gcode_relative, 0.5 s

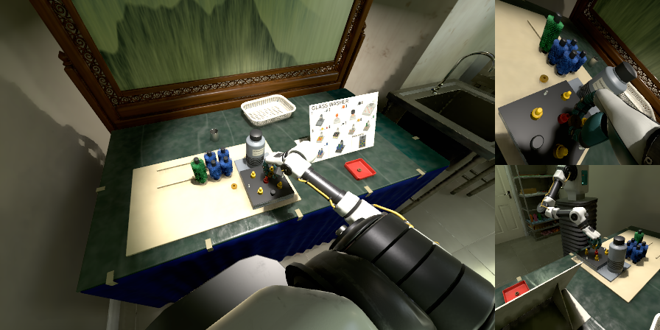R 424 -393 112, 0 0 -100, 98 21 0, 19, tips 15 30 124, 24 65 125, 7 64 125, -10 42 56, -22 42 51. Base. Head -32 49. Camera 63 -46 745, 55 -34 -76, -52 -85 0

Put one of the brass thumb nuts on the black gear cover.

G91 G1 X-6.1 Y-53.9 Z-22.2 A-0.2 B0.1 C-3.5 S4.4
